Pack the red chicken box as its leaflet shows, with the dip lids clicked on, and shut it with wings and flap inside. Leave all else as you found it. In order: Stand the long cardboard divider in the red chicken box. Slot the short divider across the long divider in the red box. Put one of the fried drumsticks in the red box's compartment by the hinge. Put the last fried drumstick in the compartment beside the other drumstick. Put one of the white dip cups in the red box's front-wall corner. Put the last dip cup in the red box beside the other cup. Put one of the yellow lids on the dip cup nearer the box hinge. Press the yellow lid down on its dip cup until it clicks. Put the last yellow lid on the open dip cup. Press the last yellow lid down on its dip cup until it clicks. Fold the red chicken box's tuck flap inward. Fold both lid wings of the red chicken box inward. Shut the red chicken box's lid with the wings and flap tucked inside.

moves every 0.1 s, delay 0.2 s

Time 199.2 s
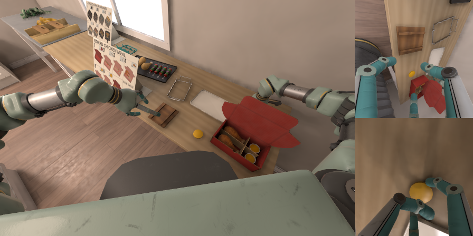C556 R615654371518597516425524439057t500528601i532518647m462521646e624568299 L462612340545582535499461592088t500525647i544475647m430459646e374566284 E492556

Ri498499500
Rm502500500
Rt500500499i498499500m503499500
Ri498499500
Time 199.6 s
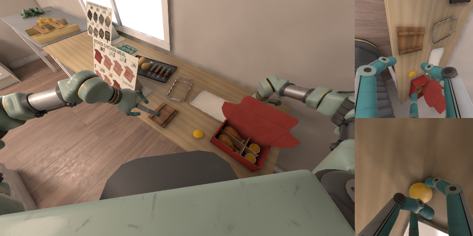C556 R615654371518597516425524439055t500528602i531517647m463521646e624568299 L462612340545582535499461592088t500525647i544475647m430459646e374566284 E492556

Ri497499500
Rt500500501
Rm502500500
Rm503501500
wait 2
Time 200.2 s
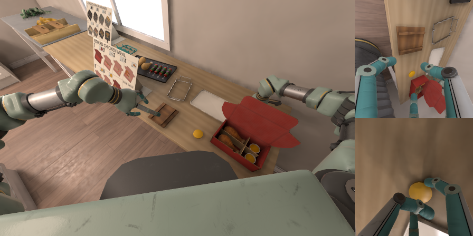C556 R615654371518597516425524439054t500529602i530517647m464521647e624568299 L462612340545582535499461592088t500525647i544475647m430459646e374566284 E492556

hold
R499497498
hold
R500495498
R500493499
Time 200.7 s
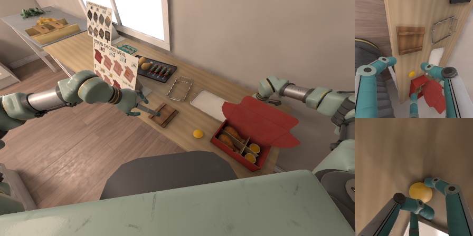C556 R615654370518597516425524439054t500529602i530517647m464521647e624568299 L462612340545582535499461592088t500525647i544475647m430459646e374566284 E492556

R500490499
R499490499
R499490499
hold
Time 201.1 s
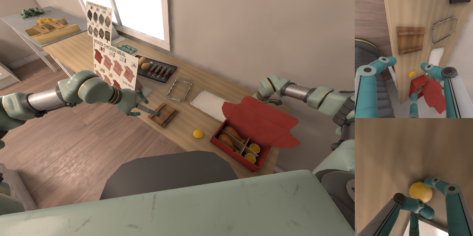C556 R615652370518597516425524439054t500528602i530517647m464522647e625567299 L462612340545582535499461592088t500525647i544475647m430459646e374566284 E492556

hold
hold
hold
R499491499 L498499496497499501500
